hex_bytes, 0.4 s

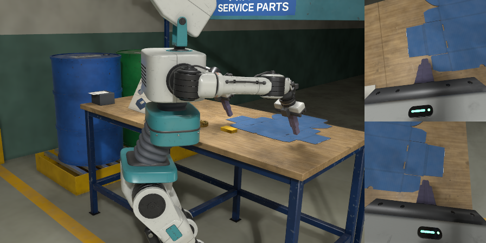R 529 486 1633, 38 87 32, 64 0 -77, 0. L 263 485 1956, 39 86 32, 63 0 -77, 0. Base. Camera 542, 0 26 96, 100 -1 0

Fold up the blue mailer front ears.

7727D290D80D7FC7E5FFF7428328F08098057EDFEF800800800
